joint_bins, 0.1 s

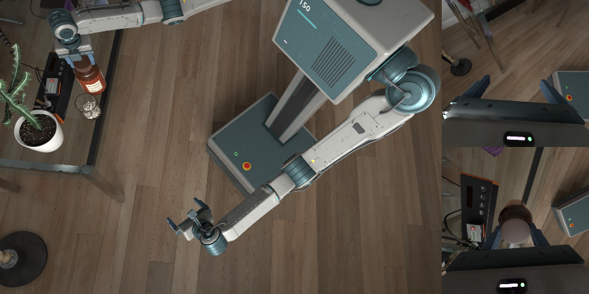R joints 33 36 69 30 -105 103, 612 -566 925, 0 0 -100, -90 43 0, 59. L joints 29 -3 58 -137 86 -96, 651 64 790, 2 -70 -71, -100 5 -7, 110. Torso joints 828. Camera 742 177 1987, -28 -17 -94, -76 64 11

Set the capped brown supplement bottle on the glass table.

128 128 128 128 128 128 231 128 128 128 128 128 128 254 128
